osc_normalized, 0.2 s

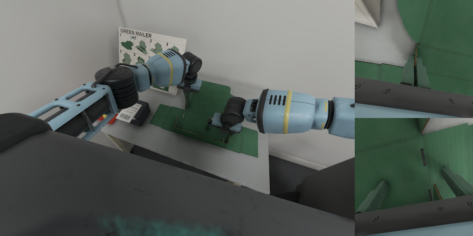R 505 -99 16, 19 -1 -98, -6 -100 0, 110. L 640 99 56, 4 -1 -100, -7 -100 0, 3. Base. Head 16 55. Camera 149 19 563, 55 16 -82, 28 -96 0

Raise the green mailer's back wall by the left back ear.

[0.000, 0.000, 0.000, 0.000, 0.000, 0.000, -1.00, 0.000, 0.000, 0.000, 0.000, 0.000, 0.000, 1.00, 0.000, 0.000, 0.000, 0.000, 0.000]
